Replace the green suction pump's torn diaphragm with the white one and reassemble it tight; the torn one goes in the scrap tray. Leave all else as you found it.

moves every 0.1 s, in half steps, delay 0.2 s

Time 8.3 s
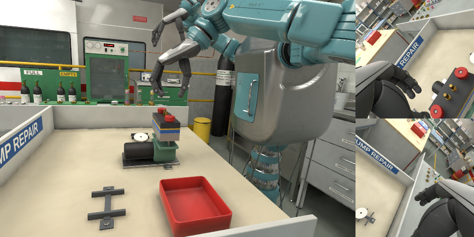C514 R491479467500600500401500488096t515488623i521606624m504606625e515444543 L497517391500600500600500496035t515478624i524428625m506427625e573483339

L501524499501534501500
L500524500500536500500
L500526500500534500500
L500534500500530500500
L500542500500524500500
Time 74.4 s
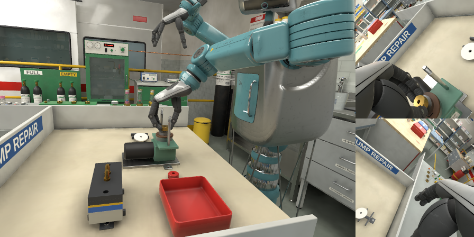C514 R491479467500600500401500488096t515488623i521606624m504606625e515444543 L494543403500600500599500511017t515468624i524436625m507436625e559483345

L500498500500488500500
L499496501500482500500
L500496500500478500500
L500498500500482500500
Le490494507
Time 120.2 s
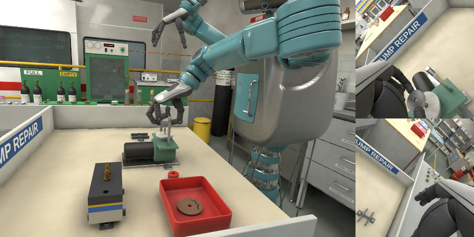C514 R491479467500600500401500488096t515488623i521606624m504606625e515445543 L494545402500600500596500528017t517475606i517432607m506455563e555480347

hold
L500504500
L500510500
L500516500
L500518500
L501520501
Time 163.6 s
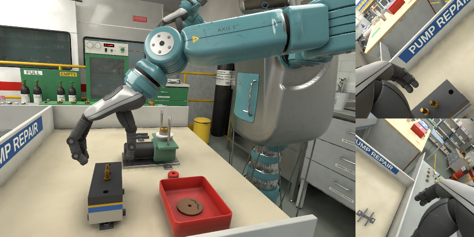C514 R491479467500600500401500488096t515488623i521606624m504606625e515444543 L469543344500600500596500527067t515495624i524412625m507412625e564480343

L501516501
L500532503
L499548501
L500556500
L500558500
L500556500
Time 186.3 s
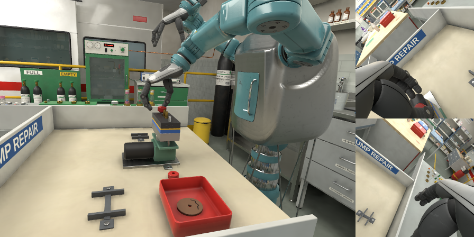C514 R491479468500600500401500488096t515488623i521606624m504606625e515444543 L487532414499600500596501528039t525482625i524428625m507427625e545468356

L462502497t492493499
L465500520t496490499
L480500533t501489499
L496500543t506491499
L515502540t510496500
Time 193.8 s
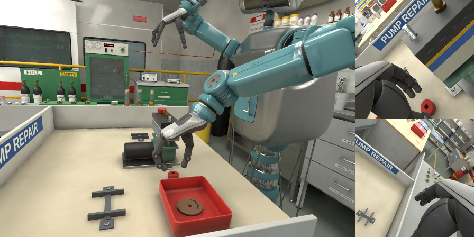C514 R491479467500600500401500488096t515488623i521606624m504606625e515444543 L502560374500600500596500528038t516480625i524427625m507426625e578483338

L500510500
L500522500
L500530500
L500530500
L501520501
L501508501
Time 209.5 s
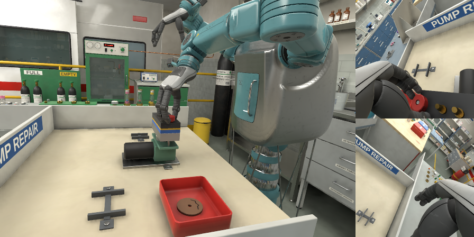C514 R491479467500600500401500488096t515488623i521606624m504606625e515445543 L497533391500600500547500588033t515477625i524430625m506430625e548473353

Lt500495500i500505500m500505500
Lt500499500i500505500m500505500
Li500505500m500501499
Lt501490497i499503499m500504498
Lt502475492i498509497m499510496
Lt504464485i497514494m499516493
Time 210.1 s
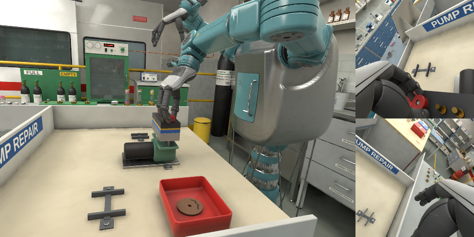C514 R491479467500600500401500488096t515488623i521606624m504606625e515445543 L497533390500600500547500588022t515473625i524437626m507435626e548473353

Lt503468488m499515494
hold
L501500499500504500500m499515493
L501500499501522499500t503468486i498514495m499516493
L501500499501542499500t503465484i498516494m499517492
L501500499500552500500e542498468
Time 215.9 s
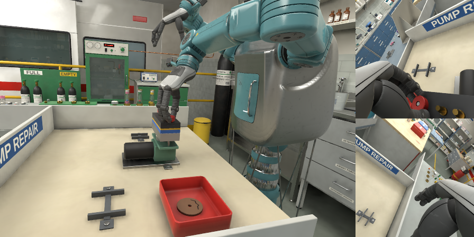C514 R491479467500600500401500488096t515488623i521606624m504606625e515445543 L497533390500600500547500588019t515473624i524439625m506439625e548473353

L500500500500504500500
L500500500500524500500m500512495
L500500500500542500500e532494477
L501500501500552500500t502475492i498513496
L501500501500554500500t502475491m500512494
L500500500500552500500t502474491i497514495m499513494
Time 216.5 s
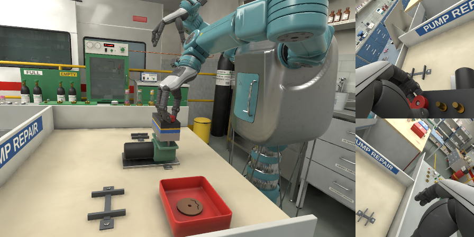C514 R491479467500600500401500488096t515488623i521606624m504606625e515444543 L497533390500600500564500577019t516472624i524438625m506439625e554473349

L500500500501552501500t502473489i497515494m499514493
L501500501501552501500t501472489
L501500501500552500500t501471489i498516494
L501500501500552500500
L501500501500554500500t500469487i497518493m500515493
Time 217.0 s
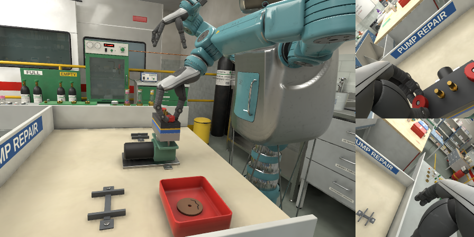C514 R491479467500600500401500488096t515488623i521606624m504606625e515444543 L497533390500600500591500542018t517472624i524438625m505439625e564475343

L501500501500554500500
L501500501500552500500t500469487
L501500501500552500500e524496492
L503500500501548499500
L501500501501530499500
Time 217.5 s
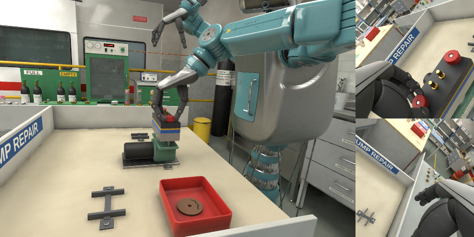C514 R491479467500600500401500488096t515488623i521606624m504606625e515444543 L497533390500600500600500496018t517471624i525438625m506439625e574476339

hold
Lt496469487
hold
L500500500500500500500
hold
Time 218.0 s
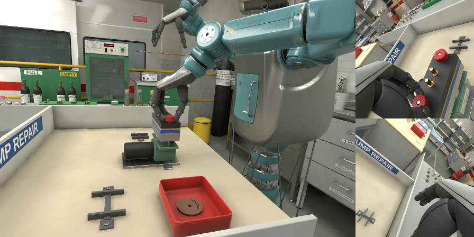C514 R491479467500600500401500488096t515488623i521606624m504606625e515445543 L497533390500600500596500473017t519471624i525438625m506440625e577476338

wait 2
Lt497475491i497514495m500512495
Lt498490497i499506498m500505498
Lt500501500i500499500m500499500
Li500499500
L501500501t499501500i500499500m500498500
Lt499502500i500498500m500498500
Lt499504500i500495500m500493500
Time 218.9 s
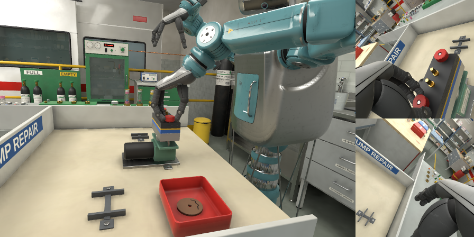C514 R491479467500600500401500488096t515488623i521606624m504606625e515445543 L497533390500600500596500474021t520473624i525435626m506439625e577476338

Lt497507500i499492500m500488500
Lt497504501i499494500m501488500
Lt497502500m501495500
L500500500500496500500t498500500
L500500500499468499500m500502500
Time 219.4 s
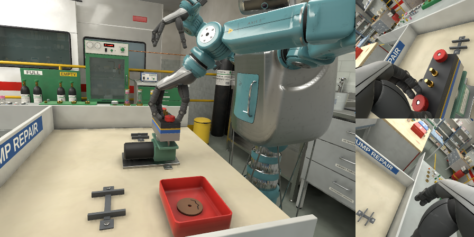C514 R491479467500600500401500488096t515488623i521606624m504606625e515445543 L497533390500600501596500473038t517479624i524428626m506426625e577476338

L501500501499432499500t499500500
L501500501500412500500
L497500500500408500500e432486527
L497500500500406500500
L497498500499406501500
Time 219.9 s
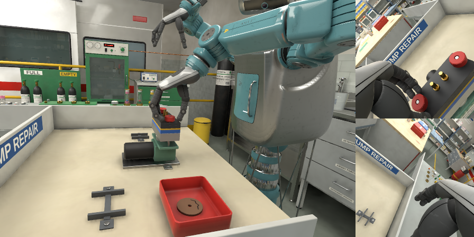C514 R491479467500600500401500488096t515488623i521606624m504606625e515445543 L497533390501600500597499522036t516479624i524427626m507428625e571475340

L500500500499408501500e417486555
L500500500499412499500
L500500500499442499500
L500502500500476500500
hold
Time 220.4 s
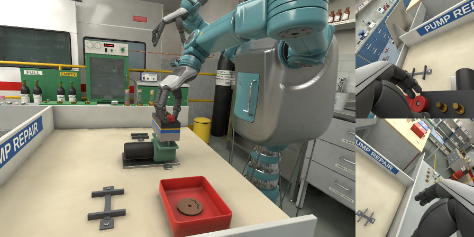C514 R491479468500600500401500488096t515488623i521606624m504606625e515445543 L497533390500600500548500588036t515479624i524427626m506428625e548472353

hold
Lt500498500i500503500m500502500
Lt500496500i500506500m500505500
Lt500496500
Lt500496500i500506500m500505500
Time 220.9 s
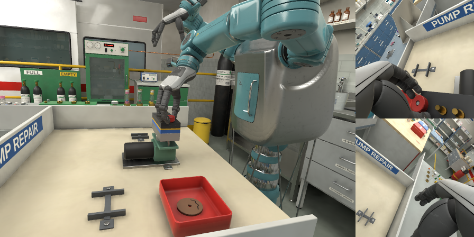C514 R491479467500600500401500488096t515488623i521606624m504606625e515445543 L497533390500600500546500589034t516478624i524429626m506429625e548472353

Lt500496500i500506500m500505500
Li500506500m500505500
Lt499501500i500506500m500505500
Lt499500500i500502500m500501500
Lt501487497i499506498m500505498
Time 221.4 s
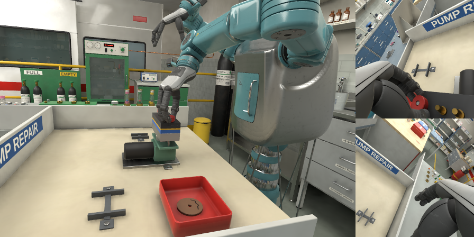C514 R491479467500600500401500488096t515488623i521606624m504606625e515445543 L497533390500600500546500589022t516474624i524438626m507436625e548472353

Lt502473491i498512495m499510495
Lt504464485i497517493m499516492
hold
L500498500500502500500t503466486i496518493m499517493
L500498500500520500500
L500500500500540500500
L501500499500550500500
L500500500500554500500
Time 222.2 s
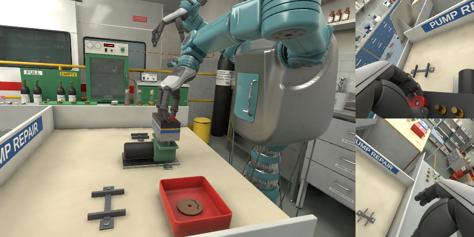C514 R491479467500600500401500488096t515488623i521606624m504606625e515445543 L496533390500600500551500586017t516471624i524440625m506438625e549472352

L501500501500554500500e545500471
L501500501500554500500t497466485i497519492m500513493
L501500501501554499500
L501500501501554499500t494466485
L500500503500554500500
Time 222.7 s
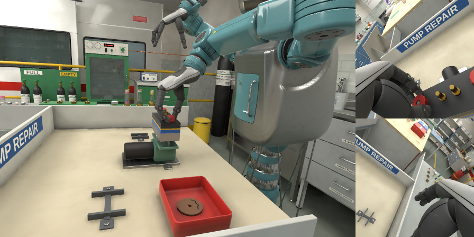C514 R491479467500600500401500488096t515488623i521606624m504606625e515445543 L497533390500600500585500553016t522471624i524439626m505440625e561473344

L500500503500552500500
L501500501500540500500t492467485
L501500501501528501500
L501500501500522500500
L501500501500520500500
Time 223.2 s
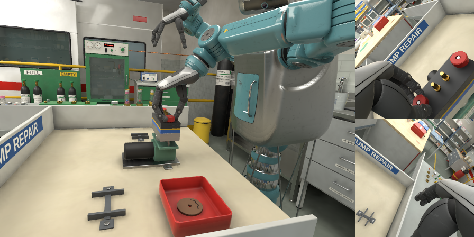C514 R491479467500600500401500488096t515488623i521606624m504606625e515445543 L497533390500600500599500512016t523471624i525438626m506441624e571476340

L501498501500518500500t490468486
L500498500500518500500
L500498500500520500500t488469486
L500498500500520500500
L500498500500520500500t487469485e507494498
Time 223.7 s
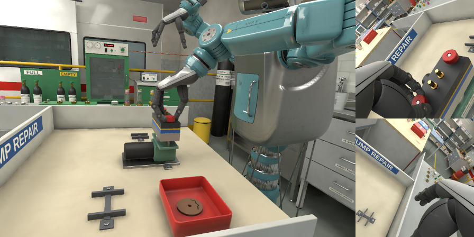C514 R491479467500600500401500488096t515488623i521606624m504606625e515445543 L497533390500600500600500495014t524469623i526439626m505440624e574476339

L500498500500520500500t486469485
L501500501500520500500
L501500501500520500500t485469485
hold
Lt484469485
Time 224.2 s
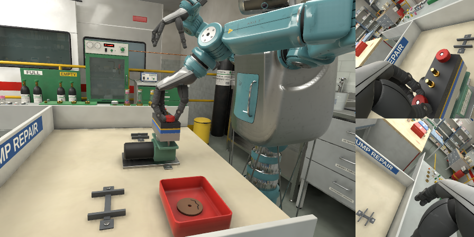C514 R491479467500600500401500488096t515488623i521606624m504606625e515445543 L497533390500600500598500479014t523469623i526439626m505440624e576476338

L500498500500504497500
L500500500500500500500
hold
hold
hold
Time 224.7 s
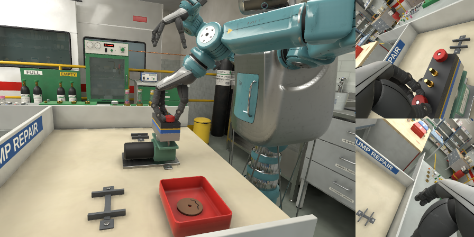C514 R491479467500600500401500488096t515488623i521606624m504606625e515445543 L497533390499600500597501476014t523469623i526439625m505440624e577476338

hold
Lt493483494i497510496m501508496
Lt499498500i500501500m500501500
L500498500t500501500i500499500m500499500
Lt499501500i500499500m500498500
Lt498502500i500499500m500497500
Lt498502500i500498500m500497500
Lt495508500i500491499m500491500
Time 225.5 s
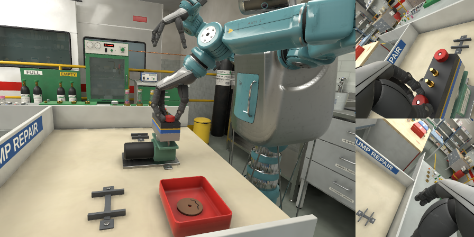C514 R491479467500600500401500488096t515488623i521606624m504606625e515445543 L497533390499600500597501475018t525471624i526437626m504438625e577476338

Lt492510500i498491499m501489500
Lt493507501m502493501
Lt495501500
Lt498499500i499500500
Lt499498500
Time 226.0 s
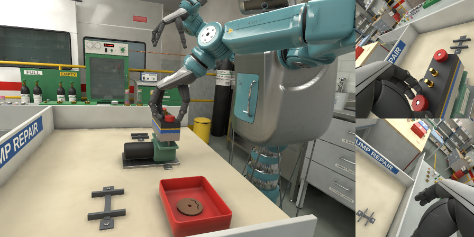C514 R491479467500600500401500488096t515488623i521606624m504606625e515445543 L497533390499600500597501475038t518480624i525428625m505427625e577476338

L500492500
L500474500
L499462504500494500500
L496466513500482500500
L495478520500472500500
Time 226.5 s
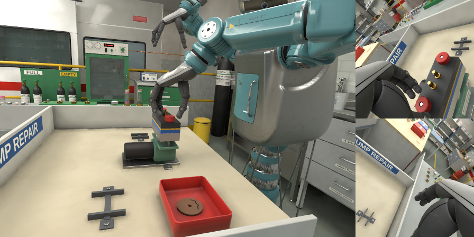C514 R491479467500600500401500488096t515488623i521606624m504606625e515445543 L497530390499600500597501475036t516479624i524428625m506427626e577476338

L493492523500464500500
L494498524500462500500
L494500524500462500500
L493500526500462500500e449480523
L493500526500462500500
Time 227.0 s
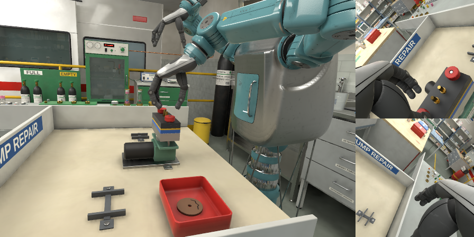C514 R491479467500600500401500488096t515488623i521606624m504606625e515445543 L495526396500600500600500504036t516479624i524428625m506427626e570472341

L491500524500462500500
L494498524500462500500
L494500524500462500500
L493502526500462500500
L493502526500462500500
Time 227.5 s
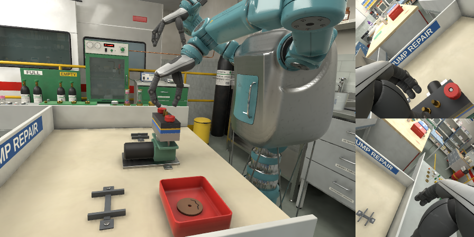C514 R491479467500600500401500488096t515488623i521606624m504606625e515446543 L493526402500600500592501538036t516479624i524428625m506427626e556468348

L494500524500462500500
L494500524500462500500
L493500526500462500500
L491500524500464500500e462492547
L494502524500464500500e465488550
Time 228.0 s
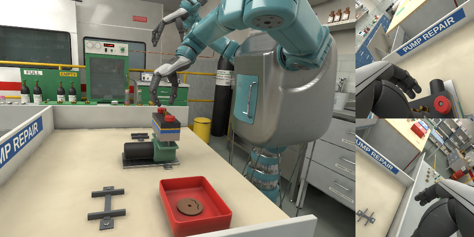C514 R491479467500600500401500488096t515488623i521606624m504606625e515446543 L491526409500600500573500568036t516479624i524428625m506427626e542466359

L495508523500466500500e470486548
L495518520501470499500e474486546
L495526514500476500500e480486539
L499532507500488500500e487494526
L501528501
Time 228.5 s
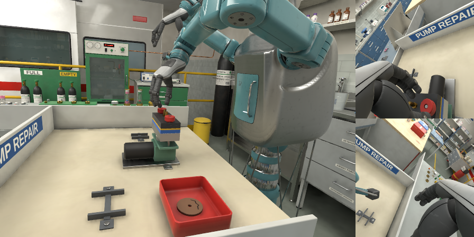C514 R491479467500600500401500488096t515488623i521606624m504606625e515445543 L490528415500600500549500587036t516479624i524428625m506427626e533464372

L499516499
hold
hold
hold
Lt499496500i500504500m500506499
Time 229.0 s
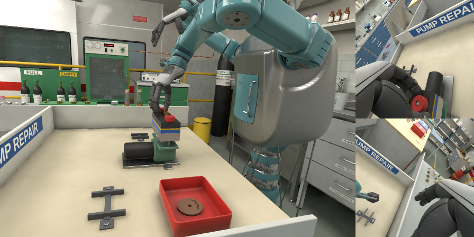C514 R491479467500600500401500488096t515488623i521606624m504606625e515445543 L489533415500600500546500589036t516479624i524428625m506427626e531463375

hold
Lt500496500i500504500m500506499
Lt500496500i500504500m500505500
Lt500496500i500504500
Lt500496500i500504500m500504500
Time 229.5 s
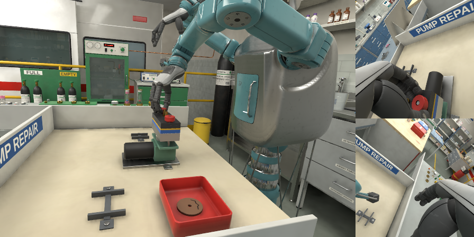C514 R491479467500600500401500488096t515488623i521606624m504606625e515445543 L489533415500600500547500589027t515475624i524432625m506434625e531464375

Lt500501500i500504500m500499500
Li500504500m500499500
Li500502500
Lt501487497i499504499m500506498
Lt502478494i498508497m500511496
Lt501482495i499507497m500508497
Lt501481494i499508497m499509497
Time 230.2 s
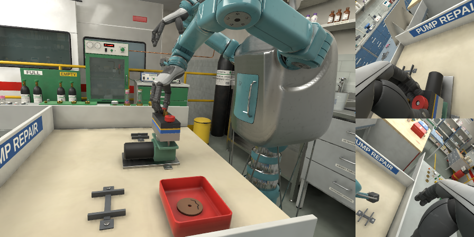C514 R491479467500600500401500488096t515488623i521606624m504606625e515445543 L489533415500600500547500589020t515472624i524437625m506436625e531463375

Lt502477493i499510497m499511496
L500500500500510500500t502476491m499512495
L500500500500530500500t502475491i498511496
L501500499500546500500
L500500500500552500500t500473489i498513495m500513494
L500500500500554500500t499470488i498516495m500514494e527494465
